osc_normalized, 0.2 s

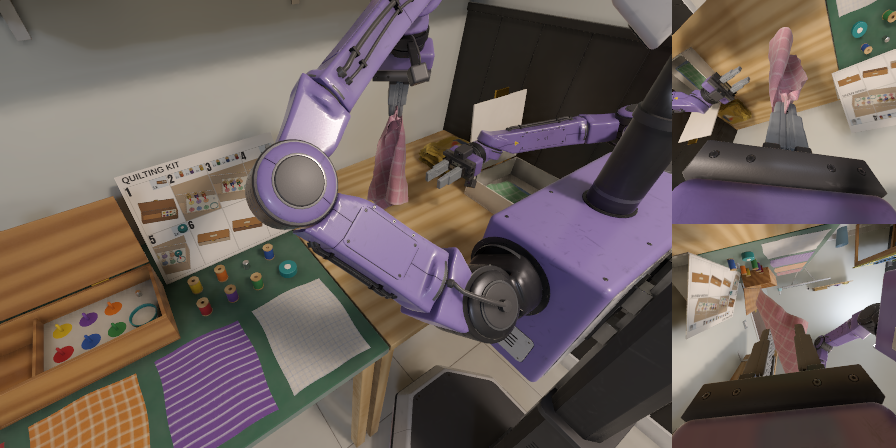R 417 -59 216, -3 99 -15, -100 -4 0, 30. L 404 118 455, 24 -19 -95, 60 80 0, 3. Base. Camera -65 541 717, 64 -38 -67, -53 -85 -2

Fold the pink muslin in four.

[0.012, 0.051, 0.014, 0.047, 0.012, -0.019, 0.36, -0.014, -0.019, 0.057, 0.005, -0.003, 0.120, 0.92, 0.000, 0.000, 0.000]
